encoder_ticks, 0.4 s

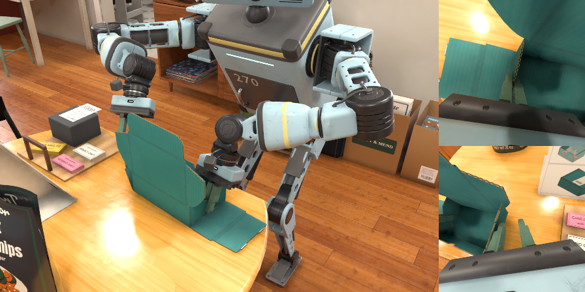R joints 124 44 -90 116 -121 64 55, 583 -123 124, 57 27 -78, 42 -91 -1, 28. L joints 126 38 -105 108 -116 67 76, 574 148 28, 41 -6 -91, -5 -100 4, 2. Torso joints 300. Base. Camera 1184 651 690, -68 -52 -52, -61 80 0
3463,2548,1019,3369,677,2780,2672,28,3487,2476,853,3281,731,2807,2914,2,300,0,0,2048

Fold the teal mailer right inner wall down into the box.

3470,2403,1019,3321,630,2952,2923,55,3487,2457,842,3274,721,2827,2922,0,299,0,0,2048
